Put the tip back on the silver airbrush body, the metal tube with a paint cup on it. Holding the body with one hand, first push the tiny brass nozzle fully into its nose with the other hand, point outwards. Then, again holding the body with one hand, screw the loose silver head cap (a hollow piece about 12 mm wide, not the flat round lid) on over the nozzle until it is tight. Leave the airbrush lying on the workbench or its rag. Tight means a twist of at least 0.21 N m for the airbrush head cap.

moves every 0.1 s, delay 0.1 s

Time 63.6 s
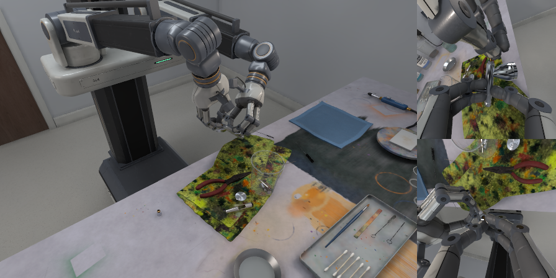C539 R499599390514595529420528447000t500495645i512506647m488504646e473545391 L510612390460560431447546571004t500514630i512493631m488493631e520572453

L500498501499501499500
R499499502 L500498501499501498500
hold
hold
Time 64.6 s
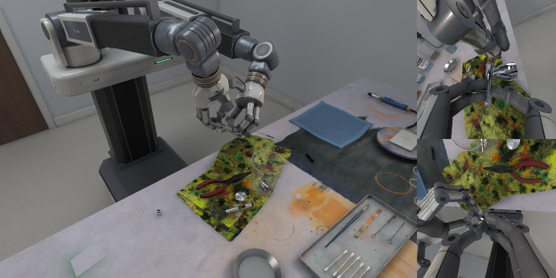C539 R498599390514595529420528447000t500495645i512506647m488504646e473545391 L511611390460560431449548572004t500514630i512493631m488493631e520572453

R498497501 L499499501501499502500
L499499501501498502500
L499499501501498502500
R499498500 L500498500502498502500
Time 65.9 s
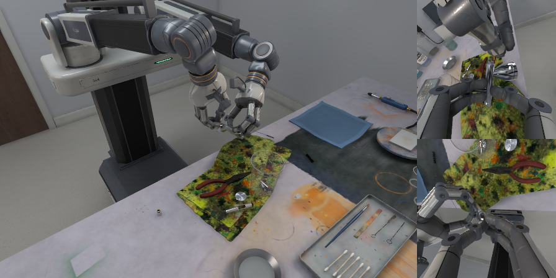C539 R498599390518595526419529449000t500495645i512506647m488504646e471544393 L510611390460560431444543571004t500514630i512493631m488493631e520572453

R500499502498503498500
hold
hold
R500499500
hold
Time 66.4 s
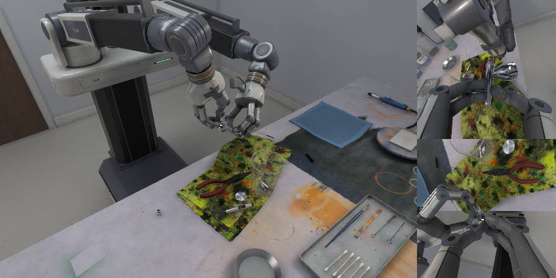C539 R498599391520595523418530451000t500495645i512506647m488504646e469544395 L510612390460560431444543571004t500514630i512493631m488493631e520572453

R500499501
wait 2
R500499500 L499498501500500501500
R500498499 L499498501501499501500
R500498499
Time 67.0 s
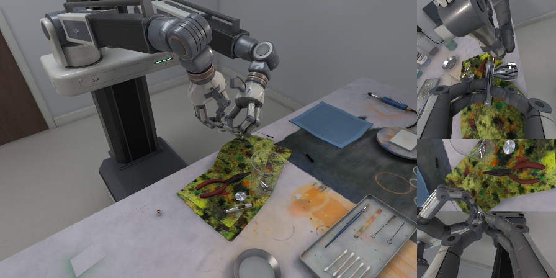C539 R498599391520595523418530451000t500495645i512506647m488504646e469544395 L510611390459560431443543571004t500514630i512493631m488493631e520572453

R500498500 L499499501500499501500
R501499500
hold
R500498500
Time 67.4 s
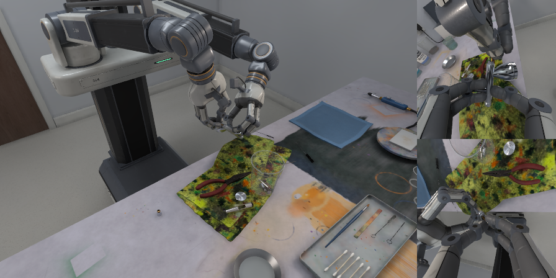C539 R498599390520595523418530451000t500495645i512506647m488504646e469544395 L510612390460560431442541570004t500514630i512493631m488493631e520573453

R500498500
hold
R500499500
hold
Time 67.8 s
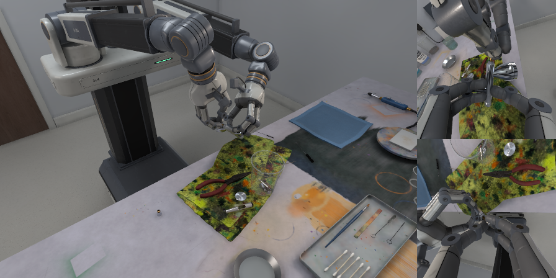C539 R499599390520595523418529451000t500495645i512506647m488504646e470544395 L510612390460560431442541570004t500514630i512493631m488493631e520573453

hold
hold
hold
R499498501500501500500
L500498500500501499500
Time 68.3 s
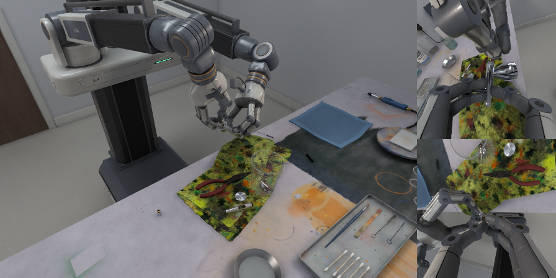C539 R499599390520595523418530451000t500495645i512506647m488504646e470544394 L510612390460560431442541570004t500514630i512493631m488493631e520573453

R499499500500501500500
R500499500 L499498501
hold
hold
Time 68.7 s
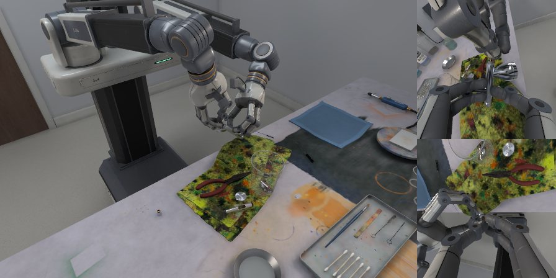C539 R499599389521595523417529452000t500495645i512506647m488504646e470544394 L510612390459560431443542571004t500514630i512493631m488493631e520572452

hold
R499499501
hold
R500500501
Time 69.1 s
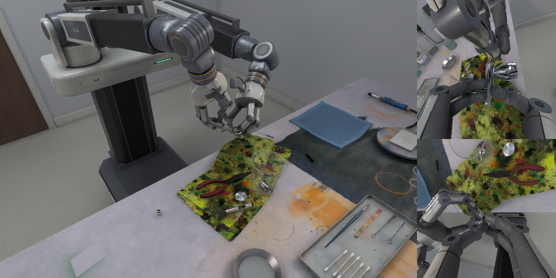C539 R499599390521595523417529452000t500495645i512506647m488504646e470544394 L510611390459560431443542571004t500514630i512493631m488493631e520572453

hold
R500500502
hold
R500499501
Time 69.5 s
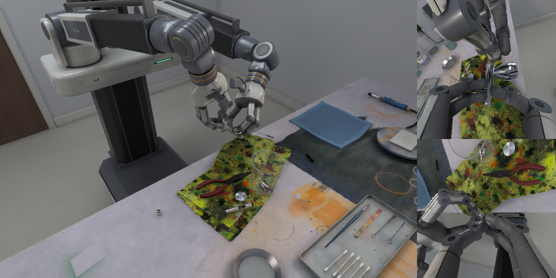C539 R499599390521595523417529452000t500495645i512506647m488504646e470545395 L510612390459560431443542571004t500514630i512493631m488493631e520572453

R501499501
hold
hold
hold
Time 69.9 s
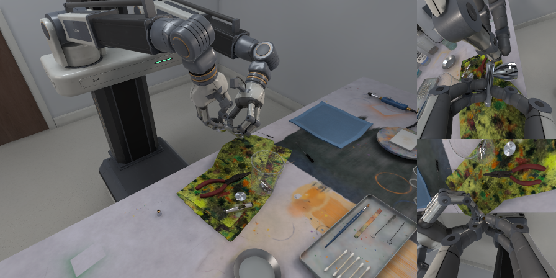C539 R499599390521595523417529452000t500495645i512506647m488504646e470545395 L510612390459560431443542571004t500514630i512493631m488493631e520572453

Rt500506497i500493497m500495498
Rt500510495i500490495m500492496
Rt500511495i500489495m500491496
R500500501t500511495
hold
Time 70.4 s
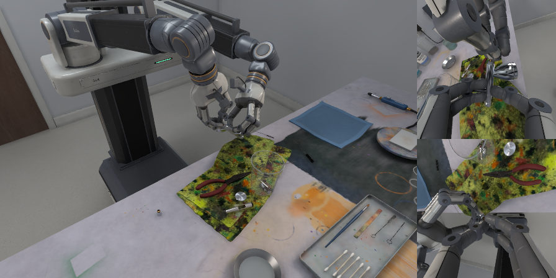C539 R499599390521595523417529452000t500496644i512505647m488502646e470545395 L510612390459560431443542571004t500514630i512493631m488493631e520572453

R501500501
hold
hold
R500500501
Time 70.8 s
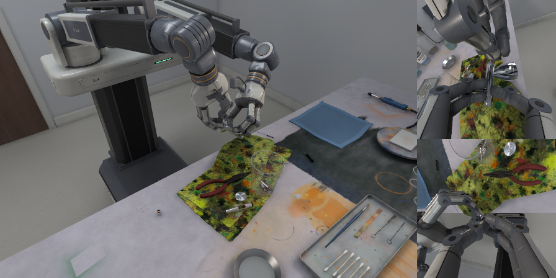C539 R500599390521595523417529452000t500497644i512505647m488503646e470545395 L510612390459560431443542571004t500514630i512493631m488493631e520573453

hold
hold
R501500501
R501501501
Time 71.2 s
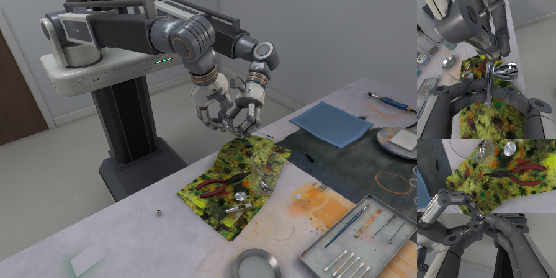C539 R500599390521595523417529452000t500497644i512505647m488503646e470545395 L511612390459560431443542571004t500514630i512493631m488493631e520573453

R501501502
R501501502
R502501502
hold
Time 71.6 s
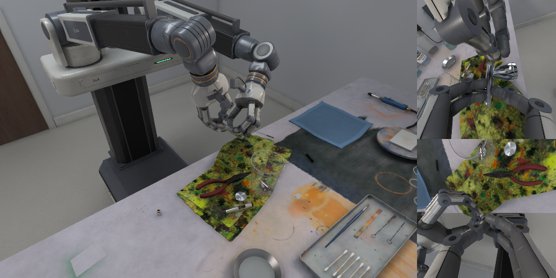C539 R500600390521595523417529452000t500497644i512506647m488503646e471545395 L511612390460560431443542571004t500514630i512493631m488493631e520573453

hold
R501501501 L498497500
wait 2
R501501502
R502501503
hold
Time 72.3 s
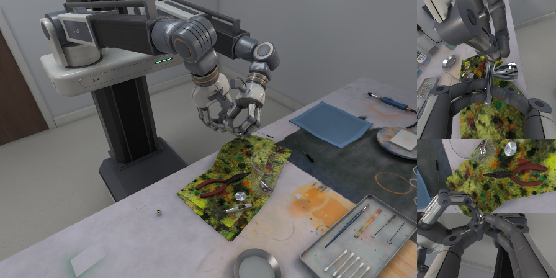C539 R500600390521595523417529452000t500498644i512506647m488503646e471545395 L511612390460561431443542571004t500514630i512493631m488493631e520573453

R502502503
hold
hold
R500500501
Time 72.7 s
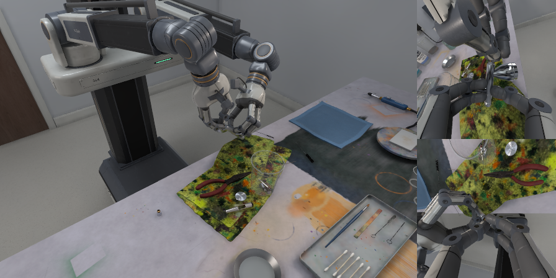C539 R500600390521595523417529452000t500498644i512506647m488503646e471545395 L511612391460561431443542571004t500515630i512493631m488493631e520573453

R499499501
R498498500
R497497500
R497497500
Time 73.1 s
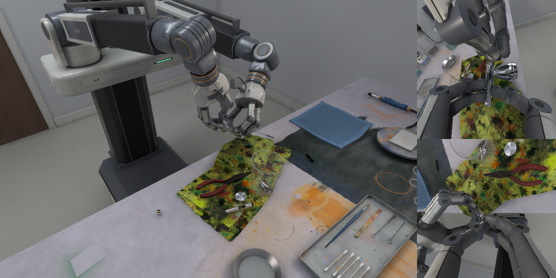C539 R500600390521595523417529452000t500498644i512506647m488503646e471545395 L511612390459560431443542571004t500515630i512493631m488493631e520573453

hold
R498498501
hold
hold
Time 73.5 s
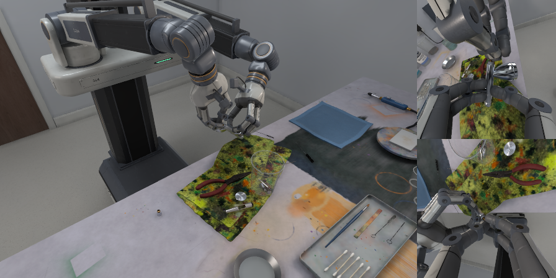C539 R499599390521595523417529452000t500497644i512506647m488503646e470545395 L510612390459560431443542571004t500515630i512493631m488493631e520572452

hold
R501499501
R502501501
R503502501
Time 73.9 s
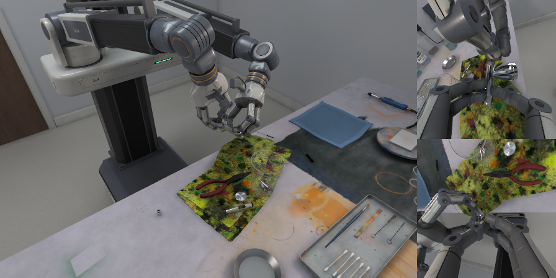C539 R499599390521595523417529452000t500497644i512505647m488503646e470545395 L510612390459560431443542571004t500515630i512493631m488493631e520572452

R503502502
R503502503
R503502503
R503502503
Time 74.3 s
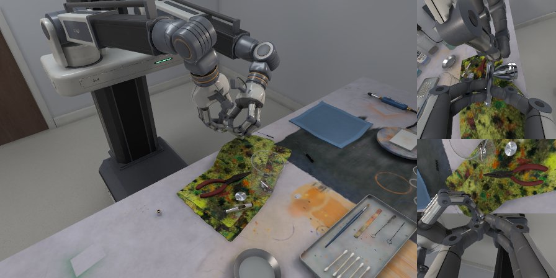C539 R500600390521595523417529452000t500498644i512506647m488503646e471545395 L511612390460561431443542571004t500515630i512493631m488493631e520573453

R503502502t500508496i500488494
R503502502
hold
hold
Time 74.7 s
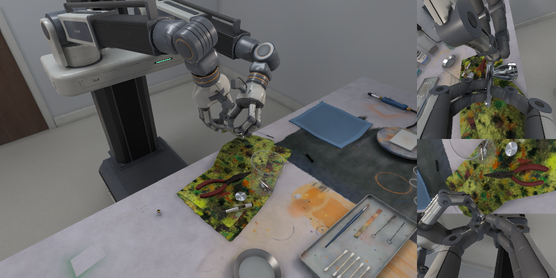C539 R501600390520595523417529452000t500498643i512507647m488503646e471546395 L511612391460561431443542571004t500515630i512493631m488493631e520573453

R501501502
R500500502
R499499501
R498498501
R498497501
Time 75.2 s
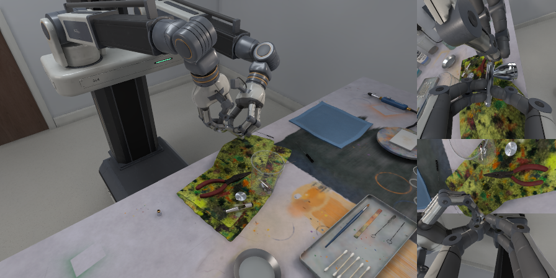C539 R500600390521595523417529452000t500498643i512506647m488503646e471545395 L511612390460560431443542571004t500515630i512493631m488493631e520573453

R497497500
Ri500488495
hold
hold
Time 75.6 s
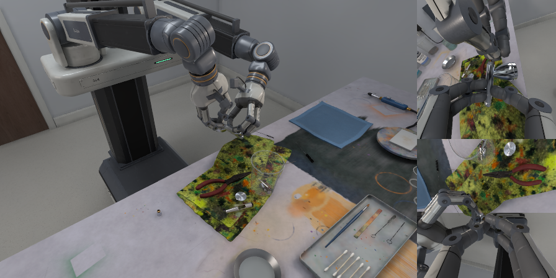C539 R499599390521595523417529452000t500498644i512506647m488503646e470545395 L510612390459560431443542571004t500515630i512493631m488493631e520572452

Rt500505498i500494497m500496498
Rt500501500i500500499m500499500
Rt500499500i500502500m500502500
Rt500497500i500502500m500503500
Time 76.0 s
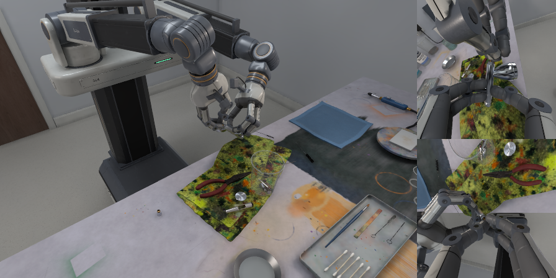C539 R499599390521595523417529452000t500497644i512507647m488504646e470545395 L510612390459560431443542571004t500515630i512493631m488493631e520572452

Rt500496499i500503499m500504499
Rt500491500i500507499m500508500
Rt500489501i500507499m500508500
Rt500490502i500504500m500507501
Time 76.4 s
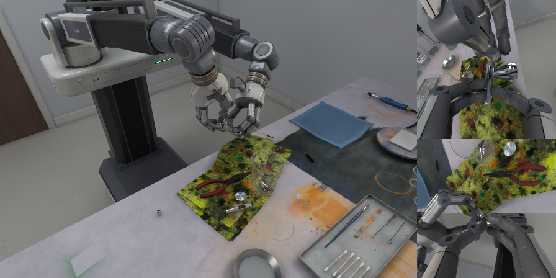C539 R499599390521595523417529452002t500491644i512512646m488509646e470545395 L510612390459560431443542571004t500515630i512493631m488493631e520572452

Rt500495501
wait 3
R499498501
R497496500
R495494500
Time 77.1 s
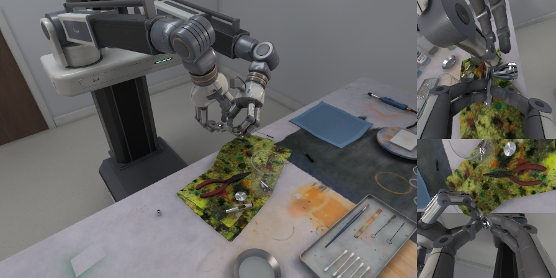C539 R499599390521595523417529452013t500484645i512515647m488514647e470545395 L510612390459560431443542571004t500515630i512493631m488493631e520572452

R493492500
R494492501
R496492503
R498494504
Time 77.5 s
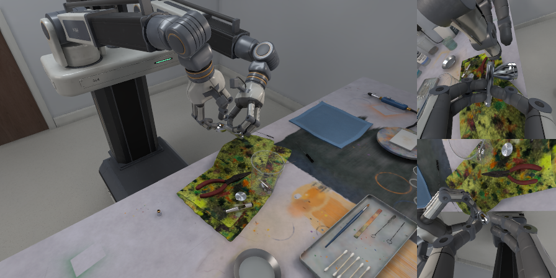C539 R498597390521595523417529452013t500484645i512515647m488514647e468543395 L510612390459560431443542571004t500515630i512493631m488493631e520572452

hold
hold
hold
R502499502
R504499504
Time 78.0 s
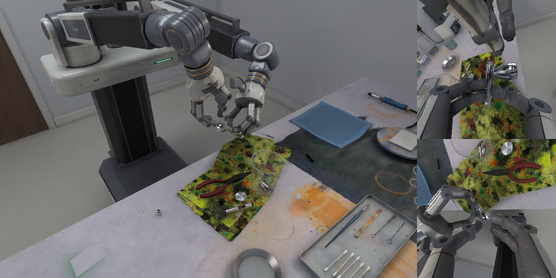C539 R497596390521595523417529452013t500484645i512515647m488514647e468542395 L510612390459560431443542571004t500515630i512493631m488493631e520572452

R505499504
R504499503
R503499503
R502499503
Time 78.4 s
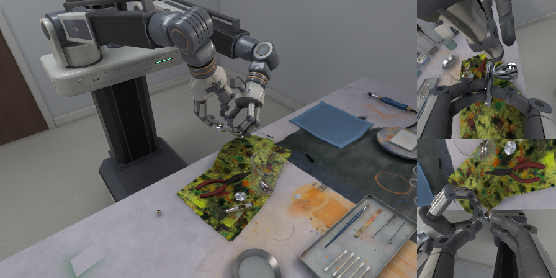C539 R499596391521595523417529452013t500484645i512515647m488514647e470542396 L510612390459560431443542571004t500515630i512493631m488493631e520572452

R501499503
R501499503
R501499502
R501499501
